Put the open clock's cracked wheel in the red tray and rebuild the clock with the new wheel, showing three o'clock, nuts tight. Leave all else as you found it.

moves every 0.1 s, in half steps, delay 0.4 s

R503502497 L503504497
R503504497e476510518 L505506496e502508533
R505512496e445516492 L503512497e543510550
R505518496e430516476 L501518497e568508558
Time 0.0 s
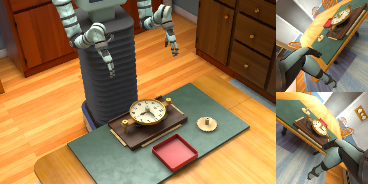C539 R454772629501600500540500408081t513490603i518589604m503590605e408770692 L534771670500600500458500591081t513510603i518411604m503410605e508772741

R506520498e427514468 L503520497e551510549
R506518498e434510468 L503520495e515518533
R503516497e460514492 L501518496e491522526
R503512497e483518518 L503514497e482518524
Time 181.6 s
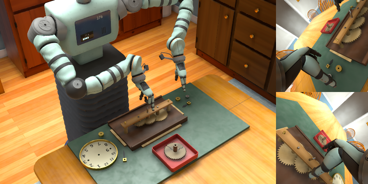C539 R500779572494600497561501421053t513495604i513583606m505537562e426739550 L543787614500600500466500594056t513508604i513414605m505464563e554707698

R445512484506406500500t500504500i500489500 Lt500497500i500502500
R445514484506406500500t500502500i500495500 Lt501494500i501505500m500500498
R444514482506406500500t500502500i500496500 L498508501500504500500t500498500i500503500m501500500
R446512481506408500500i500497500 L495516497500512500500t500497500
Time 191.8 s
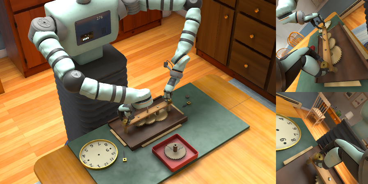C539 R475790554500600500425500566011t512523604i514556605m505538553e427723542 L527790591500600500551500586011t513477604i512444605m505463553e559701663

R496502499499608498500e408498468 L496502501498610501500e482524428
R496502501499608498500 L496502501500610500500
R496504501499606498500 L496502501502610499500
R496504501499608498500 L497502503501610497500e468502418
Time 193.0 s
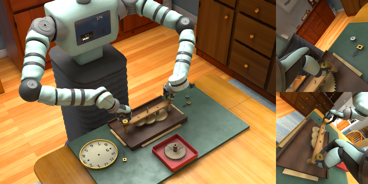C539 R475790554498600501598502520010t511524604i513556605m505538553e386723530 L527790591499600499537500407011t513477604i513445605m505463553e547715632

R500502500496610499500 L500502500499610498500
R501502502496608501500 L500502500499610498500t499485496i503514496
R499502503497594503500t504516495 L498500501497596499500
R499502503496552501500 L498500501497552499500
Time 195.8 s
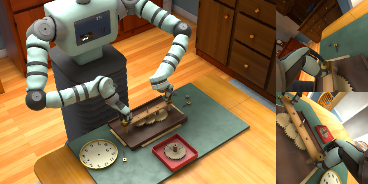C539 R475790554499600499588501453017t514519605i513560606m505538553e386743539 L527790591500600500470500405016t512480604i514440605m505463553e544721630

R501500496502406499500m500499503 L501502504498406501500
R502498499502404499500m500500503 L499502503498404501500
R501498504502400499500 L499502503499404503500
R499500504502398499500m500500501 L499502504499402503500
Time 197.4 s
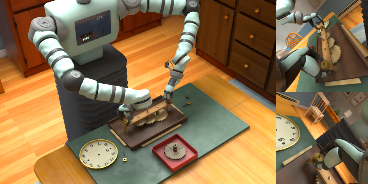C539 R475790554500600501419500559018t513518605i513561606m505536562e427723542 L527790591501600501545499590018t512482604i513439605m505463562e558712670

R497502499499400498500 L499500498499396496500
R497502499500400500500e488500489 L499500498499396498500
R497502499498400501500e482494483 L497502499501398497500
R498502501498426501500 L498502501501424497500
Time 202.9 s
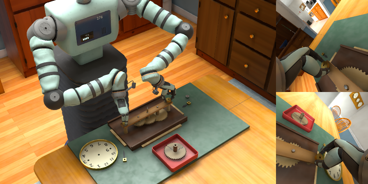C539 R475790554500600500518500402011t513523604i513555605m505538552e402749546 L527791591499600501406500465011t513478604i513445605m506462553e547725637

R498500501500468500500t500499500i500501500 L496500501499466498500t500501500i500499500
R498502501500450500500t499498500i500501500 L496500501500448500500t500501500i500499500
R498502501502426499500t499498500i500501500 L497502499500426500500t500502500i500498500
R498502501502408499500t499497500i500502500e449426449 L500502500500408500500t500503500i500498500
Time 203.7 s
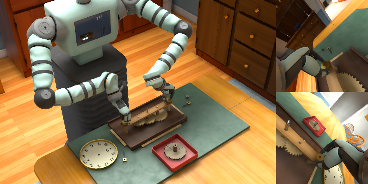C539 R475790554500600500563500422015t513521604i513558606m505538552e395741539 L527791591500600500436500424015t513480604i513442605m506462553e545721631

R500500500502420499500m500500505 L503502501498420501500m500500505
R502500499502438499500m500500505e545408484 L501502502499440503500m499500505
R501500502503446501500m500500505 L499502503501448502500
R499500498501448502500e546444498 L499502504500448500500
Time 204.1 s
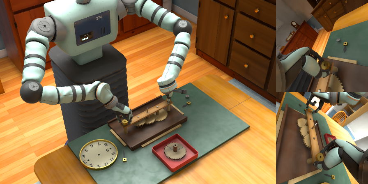C539 R474791554499600499600501491018t513518604i513561606m505537555e387725530 L527790590500600500509500400018t513482604i513440605m506463555e544717628

R501500497498442501500 L501500504500440500500
R501500504500430500500 L498500501500432500500m500500501
R497500505502420499500 L498502501498424501500
R497500503502410499500 L499502503498412501500
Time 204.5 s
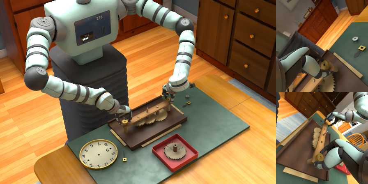C539 R474790554499600499592501539018t513518604i513561606m505536561e396707527 L527790590500600500554500416019t513482604i513439606m505463561e547717632

R499500503502402499500 L501502504500402500500m500501501
R501500504500398500500 L501502504500398500500
R501502504498396501500e589502529 L499502503498398501500e521480575
R499502503498396501500 L499502503498400501500
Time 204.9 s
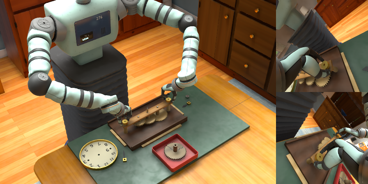C539 R474790553500600499558501582018t513518604i513561606m505536562e398714528 L527790590500600500591500458019t513482604i513438606m505463562e551717641

R496502501498404501500 L499502503498406501500
R497502499498418501500 L496502501497418499500
R497502499496430501500 L496500501499430498500e507448508
R497502499496434501500 L496500501500436500500
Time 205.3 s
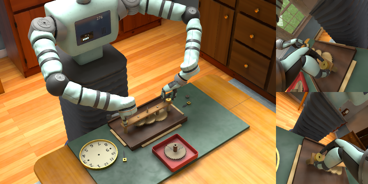C539 R475790554501600500483500599018t513518604i513561606m505536562e413720533 L527790590500600501594499535018t513482604i513438606m505464562e556716658

R497502499498440501500 L492500500499442503500e502492518
R498502501498444501500 L492500500499444503500e497542545
R499500503498444501500 L498502501499444498500e493562550
R497500503498434501500 L500502500499434498500
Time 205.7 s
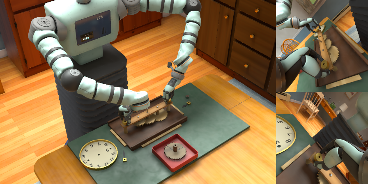C539 R475790554501600501429500571018t513518604i513561606m505536562e426720540 L528791591501600501557499582018t513482604i513438606m505464562e558708666

R496502499497416499500e517486507 L498502501499414498500
R497502499499404498500 L497500499499400498500
R497502499500400500500 L499500498497396499500
R497502499500400500500 L497502499499396498500
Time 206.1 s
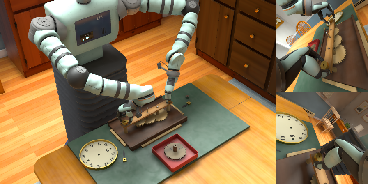C539 R475790554500600500405500532018t513518604i513561606m505536562e432720544 L527791591500600501517499599018t513482604i513438606m505464562e558714673

R496502501500400500500 L497502499501396497500
R498502501498422501500 L497502499501420497500e466558450
R498502501497464499500 L496502499501464497500
L496502501501492497500
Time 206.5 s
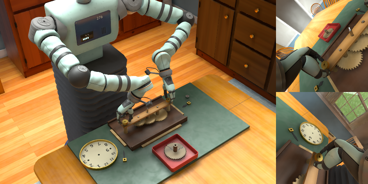C539 R475790554500600501409501459018t513518604i513561606m505537562e433720545 L527790591499600500444499583018t513482604i513438606m505464562e553730674

hold
hold
hold
Rt500502500i500495499 Lt500498501i500504500
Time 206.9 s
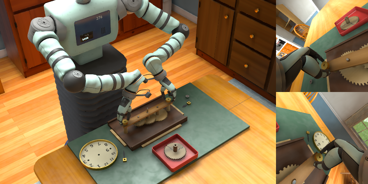C539 R475790554500600500436500423018t513518604i513561606m505537562e428723543 L527790590500600500413500550018t513482604i513439606m505464562e546743666

Rt500504500i500493499 Lt500496501i500506500
R498502501t500504500 Lt500496500i500506500
Rt500504500i500501500 Lt500494500i500505500
Rt500504500i500501500 Lt500496499i500505499
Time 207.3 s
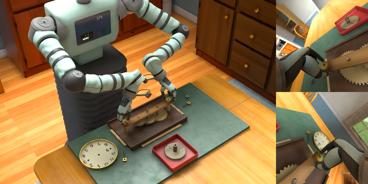C539 R475790554500600500436500423018t513518604i513561606m505537562e428724543 L527790591500600500413500550018t513482604i513439606m505464562e546743666

Rt500502499i500496499 Lt501491498i502510497m500500498
Rt500508498i501489498m500500498 Lt501485495i502516494m500500497
Rt501513496i502484496m500500497 Lt501484495
R498502501500508500500t501514496i502484495 L498500501500508500500t501484495i502516495m500500497
R498502501500546500500t501515496i502484495m500500497 L498502501500546500500t502484495
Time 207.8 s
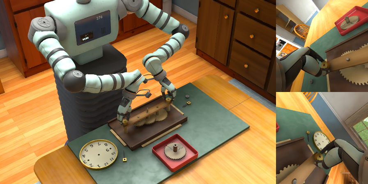C539 R475790554500600500436500423012t513523604i513559605m505537562e428724543 L527790591500600500413500550012t513478605i513443606m505464562e546743666

R498502501500586500500 L498502501500586500500m500500497
R499502503500604500500m500500497 L499500503498604501500e542412548
R498502501502608499500 L498502501501610502500
R498502501502608499500 L496502501501610502500t500485496m500500497
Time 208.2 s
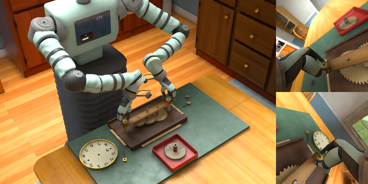C539 R475790554500600500430500428010t513523604i513556605m505537560e428723543 L527791590500600501417500556010t513477604i513445605m505464559e547742666

R498502501500604500500m500500498 L494502502499606503500e525404486
R498502501500586500500 L496500501499588503500
R498502501502566499500 L500500500499570503500
R498502501501560497500m500501498 L502500499500560500500i503517494m500499499e505446456
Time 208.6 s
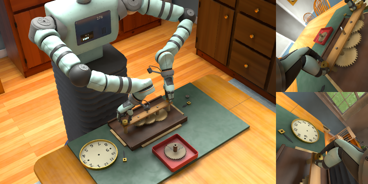C539 R475790554500600500400500500010t513524604i512556605m505537556e434719545 L527791591501600501482499598010t514476604i513444605m505464556e554726675

R496502501499566498500 L502502499499566498500e500496479
R499502503500580500500 L498502501500584500500
R499502503500594500500e441494464 L496500501501596502500
R498502501500602500500 L496500501501604502500
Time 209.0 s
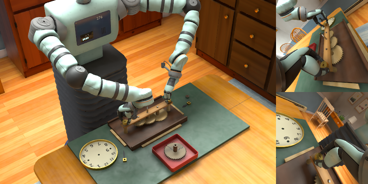C539 R475790554500600500419500559010t513524604i512556605m505537555e431718543 L527791591500600500544500590010t513476604i513444605m505464554e558709669

R498502501502604499500e420490464 L496500501500610500500
R498502501501606497500 L496500501500610500500
R498502501499608498500 L496500501500610500500
R498502501499608498500e435462478 L499502503500610500500
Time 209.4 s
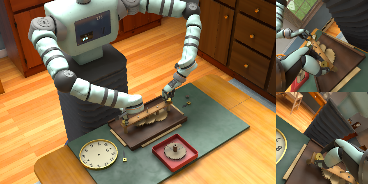C539 R475790554500600499473501596011t513523604i513555605m505538553e420718536 L527791591500600500589500546010t515476604i513444605m505463553e558713663

R498504501499598498500 L499502503501602497500
R498502501501572497500 L498500501501576497500
R499502503501550497500e515438495 L499500503501552497500t498485495i502517495m500499499
R500504500500542500500e536430501 L499502503499542498500e489490472
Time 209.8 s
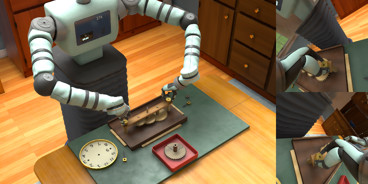C539 R475790554499600499553502585011t512523604i513555605m505538553e402716529 L527791591499600499594501465010t514477604i513444605m505463553e553718648

R499502503500538500500e520458502 L499502503500542500500
R498502507500538500500 L498500501502544499500
R496504508501560502500 L498500501501562497500
R496504501500588500500 L496500499499586498500
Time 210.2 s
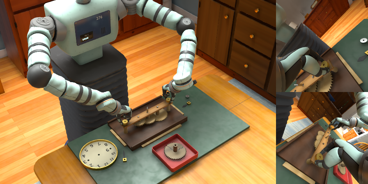C539 R475791554500600500588500548011t512523604i513555605m505538553e399704527 L527791591499600500563500423011t514477604i513445605m505462553e548719636

R499502498497604499500t506516495e466598517 L496500501499602498500e486492475
R499502498497610499500 L499502503499608498500
R499502498497610499500 L499502503500608500500
R500502500497610499500e551568535 L498502501500608500500
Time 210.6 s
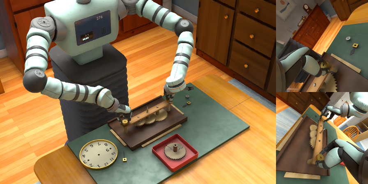C539 R475791554498600501600502509010t510524604i512556605m505538553e394709527 L527791591499600500525500403011t512476604i512444606m505462552e546718631

R499502503496610501500 L498502501500608500500
R499502503497608503500e570564549 L499502503499606498500
R499502503499574503500t500515495 L499500503497576499500
R501502502498528501500 L499500503
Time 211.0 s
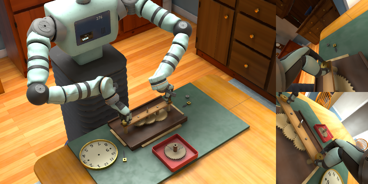C539 R475791554500600502574501432010t514524604i512556605m505538553e392730532 L527791591499600500446500416011t512477604i512445605m505462552e544719629

R498502501498506501500 L498502501499506498500
hold
hold
hold
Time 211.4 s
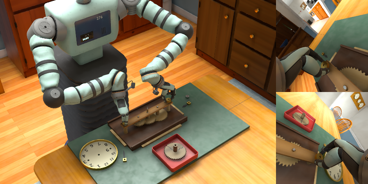C539 R475790554500600501518501402010t513524604i512556605m505538553e404742541 L527791591500600500406500465011t512477604i512445605m505462552e547725637

L499500503
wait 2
Re499504504
Re491530519
Re484552536
Re485558545
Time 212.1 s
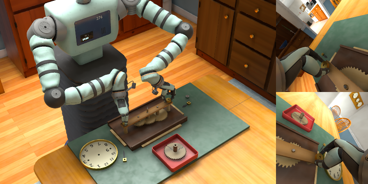C539 R475791554500600500518500402011t513523604i512556605m505538553e405743542 L527791590500600500406500465011t512477604i512445605m505462552e547725637

Re487550546
hold
L499502503
hold
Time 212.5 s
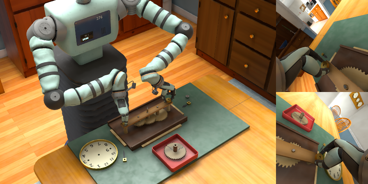C539 R475790554500600500518500402011t513523604i512556605m505538553e402750546 L527791590500600500406500465011t512477604i512445605m505462552e547725637

hold
R498502501500492500500t501510497i502490497 L499500503500492500500t500490498i502511497
R498502501500482500500t500502500i500498500 L499500503500482500500t500498499i500503499
R498502501500468500500t500499500i500501500 L499502503500468500500t500501500i500499500
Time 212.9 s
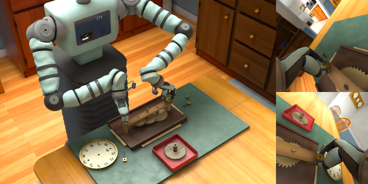C539 R475790554500600500518500402011t513523604i512556605m505538553e400756552 L527791591500600500406500465011t512477604i512445605m505462552e547725637

R499502503500450500500t500499500i500502500 L499502503500450500500t500501500i500498500
R498502501500426500500t499498500i500502500 L498500501500426500500t500501500i500498500
R498502501502406499500t499498500i500502500 L500500500500408500500t501502500i500498500
R498500501502400499500t499497500i500502500 L500502500500400500500t501503500i500495500m500501502
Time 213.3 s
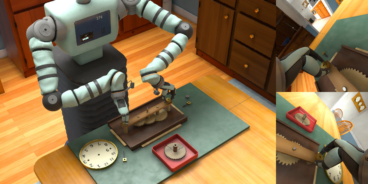C539 R475791554500600500528500404012t514522604i512556605m505538553e399755550 L527791591500600500410500456013t512479604i513445605m505462552e546724636

R498500501502398499500m500499502e462414451 L500500500500398500500i500496500m500502506
R499502503502396499500t500498500m500500505 L499500503500398500500t500501500m500501507
R501500502502398499500m500500505 L501502502498402501500m500501506
R501498502502408499500i500501500m500500505 L501502502498412501500m500500505
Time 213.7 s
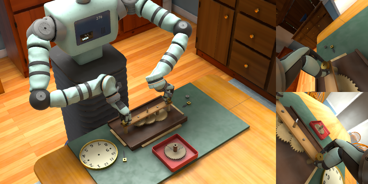C539 R475791554499600500577500436016t513520604i512559605m505538553e390743539 L527791591500600500451500413016t512481604i513442606m505462552e544719629

R500498500502422499500m500499504e547402477 L501502502501422502500m500500502
R499500498502428499500m500499503 L501500502501426502500i500501500m500500502
R501500497500428500500m500500502 L499502503498428501500
R503498501500424500500 L499502503498428501500m500499501
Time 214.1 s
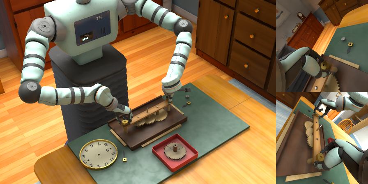C539 R474791554499600499600501509018t513518604i512560605m505537558e386725530 L527791591500600500526500403019t512483604i513438606m505464560e545717629

R499498504502416499500m500500501 L499500503500420500500
R499500503502406499500e552526513 L499502503500408500500
R499502503500400500500 L501502502498402501500
R501502504500398500500 L501502504498400501500e526482578
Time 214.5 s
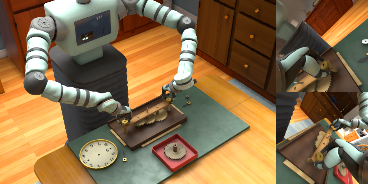C539 R475791553499600499579501561018t513518604i512561605m505536561e394713528 L527791591500600500575500434018t512482604i513439606m505464562e548717636

R501500504498398501500 L499502504498398501500
R499500503498398501500 L499502503498398501500
R496502501498406501500 L496500501498408501500
R496502499498424501500e561486529 L497502503500426500500e508458525
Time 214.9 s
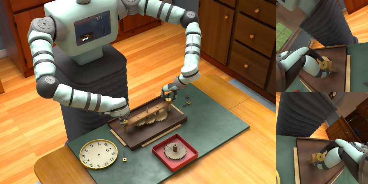C539 R475791553501600500518500598018t513518604i512561605m506536562e404720531 L527791590500600500600500500019t512482604i513439606m505463562e554717650

R497502499496434501500 L496502501499436498500
R497502499496440501500 L496500499499440498500
R498504501498446501500 L492500500499446503500
R498502501498448501500 L492500500499450503500e500534540
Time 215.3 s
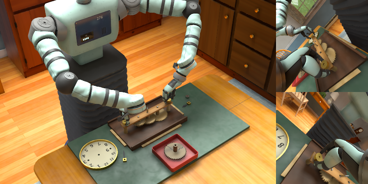C539 R475790554501600501448499585018t513518604i512561605m506536562e421722538 L528791591500600500574500567019t512482604i513439606m505463562e558712665

R498500501498450501500 L496502501500450500500e496564554
R499500503500446500500 L501502502499444498500
R496502501500426500500 L500502500499424498500
R496502499497408499500 L499500498499406498500
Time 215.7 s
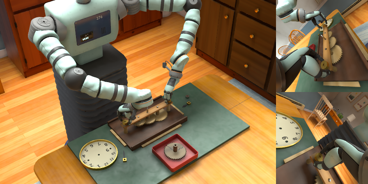C539 R475791554500600501416500554018t513518604i512561605m506536562e429720543 L527791591500600501539500592019t512482604i513439606m505463562e559704665

R497502499499400498500 L497500499497398499500
R498502501500400500500 L497502499497396499500
R496502501498400501500 L497502499499396498500
R498502501498408501500 L496502499501406497500
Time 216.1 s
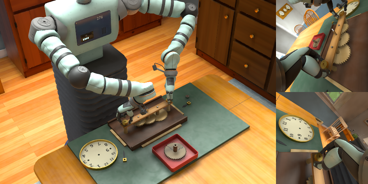C539 R475790554500600500400500505018t513518604i512561605m506536562e433720545 L527791591500600501489499599019t512482604i513439606m505463562e557719675

R498502501500448500500 L496502499501446497500e475536462
hold
hold
R499504503500500500500
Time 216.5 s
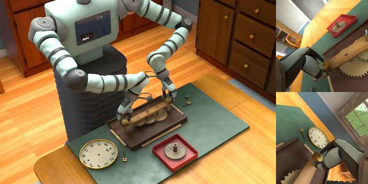C539 R475790554500600500425500433018t513518604i512561605m506536562e430723544 L527791591499600499422500562019t512482604i513439606m505463562e550736670

R498502501
hold
hold
Li500502500
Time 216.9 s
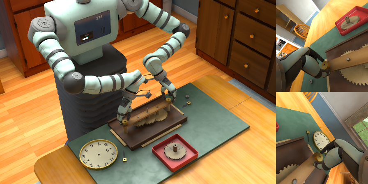C539 R475790554500600500436500423018t513518604i512561605m506536562e427726543 L527791591500600500413500550019t512482604i513439606m505463562e547741666

Rt500504500i500495500 Lt500495500i500506500
hold
Rt500504500i500495500 Lt500495500i500506500
Rt500504500 Lt501500500i500502500
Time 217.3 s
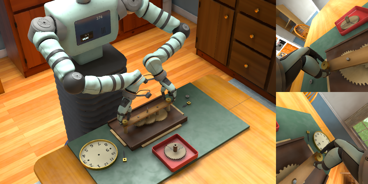C539 R475790554500600500436500423018t513518604i512561605m506536562e427726543 L527791591500600500413500550019t512482604i513439606m505463562e547741666

Rt500499500 Lt501494499i501508498m500500499
Rt500506498i501492498m500500499 Lt501487497i502514496m500500497
Rt501512497i502486496m500500497 Lt501484495i502517494
Rt501515496i503483495 Lm500500497
R498502501500526500500i503484495m500500497 L496500501500526500500t502483495i503517494m500500497
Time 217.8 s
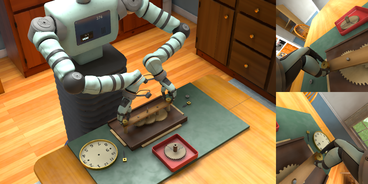C539 R475790554500600500436500423013t513522604i512558606m506536562e427726543 L527791591500600500413500550012t513479605i513444606m505463562e547741666

R498502501500568500500t501515496i503484495m500500497 L496502501500566500500
R498502501500592500500 L498502501500592500500m500500497
R500502500499598498500m500500497 L498500501500600500500
R498502501499598498500 L496500501500600500500e531416526
R498500501500598500500 L494502502501600502500m500500498
R498500501500588500500t504515495m500500498 L496500501501590502500
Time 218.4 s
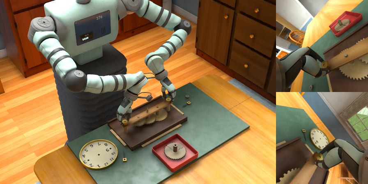C539 R475791554500600500419500441010t512523604i514555605m506536558e430723544 L527791591500600500428500569011t513477604i513445605m505463557e550737669

R498502501502572499500 L497500503499574503500
R498502501502562499500 L495500504499564503500t501485496i503518494m500499498e511418448
R498500501500558500500t503514496m500501499 L499500503500560500500e506424439
R496502499499554498500 L502500499501554497500e501472468
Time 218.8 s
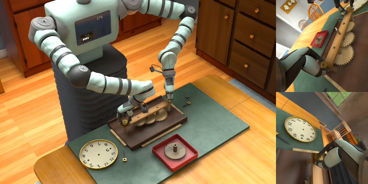C539 R475790554500600500401500514010t511524604i514556605m506536555e433720545 L527791591501600501496499600010t513476604i512444605m505463555e556720675

R496502499499552498500 L500500500499554498500
R498502501500552500500 L497500503501556502500
R498502501500564500500 L499500503501568502500
R498502501500584500500 L498500501500586500500t498486496
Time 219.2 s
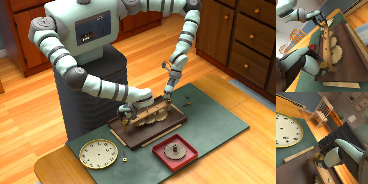C539 R475790554500600500421500561010t513524604i514556605m506537554e429720542 L527791591500600500546500589010t512476604i512444605m505462553e559705666

R496502501500594500500 L496500501500598500500
R496502499501598497500e418492467 L496500501500602500500
R496502501501598497500 L496500501500602500500
R496502501499598498500 L496500501501600497500e476502417
